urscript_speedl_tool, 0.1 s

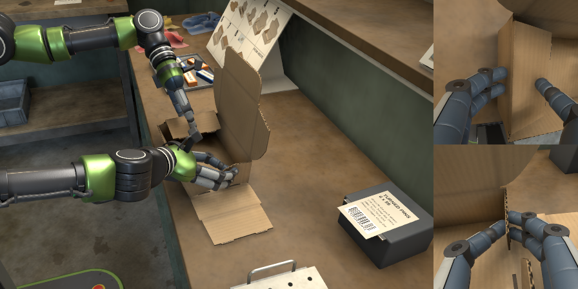R 22 511 587, 86 45 25, 28 -2 -96, 0, tips 0 -5 144, 12 9 147, -12 9 146. L -74 493 775, 33 93 -15, 27 -25 -93, 36, tips 0 46 145, 12 -6 147, -12 -7 146. Base. Camera 554, 0 60 80, 100 0 0

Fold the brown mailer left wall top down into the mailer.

speedl(in_tool([0.000, 0.000, 0.000, 0.00, 0.00, 0.00]), a=5) # right
rq_move(255) # right
set_thumb([0.000, 0.000, 0.000]) # right
set_index([0.000, 0.000, 0.000]) # right
set_middle([0.000, 0.000, 0.000]) # right
speedl(in_tool([-0.010, -0.001, 0.048, 0.45, 0.01, -0.03]), a=5) # left
rq_move(205) # left
set_thumb([0.000, 0.000, 0.000]) # left
set_index([0.000, -0.019, -0.002]) # left
set_middle([0.000, 0.000, 0.000]) # left
set_base([0.000, 0.000, 0.00])
